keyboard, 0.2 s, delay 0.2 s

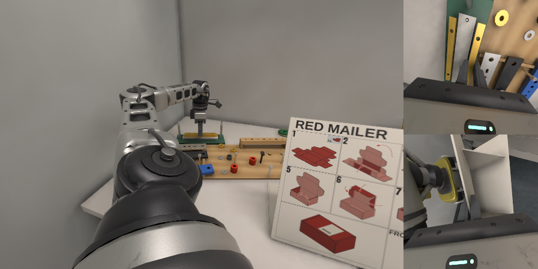R 225 231 -140, -54 81 20, 83 49 25, 3. L -7 340 635, 0 100 0, 1 0 -100, 13. Base. Head 74 29. Camera 405, 0 48 88, 100 0 0

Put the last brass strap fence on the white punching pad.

R> x3 L> a1 f6 x12
